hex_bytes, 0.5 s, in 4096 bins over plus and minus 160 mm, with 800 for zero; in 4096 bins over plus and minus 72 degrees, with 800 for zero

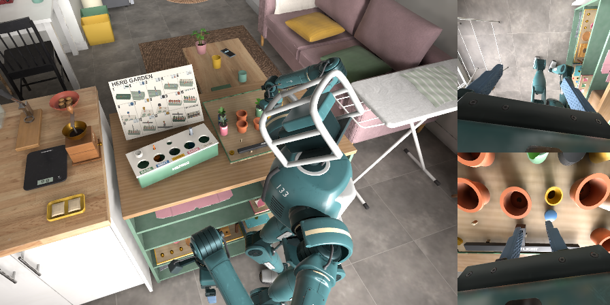R 186 1079 1191, 0 100 0, 83 0 55, 44. L -61 879 325, 0 100 0, -7 0 100, 110. Base. Camera 1174, -1 75 67, 100 2 0

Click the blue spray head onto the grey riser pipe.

7CD9C09E58008008009A9800800800800800800000800800800
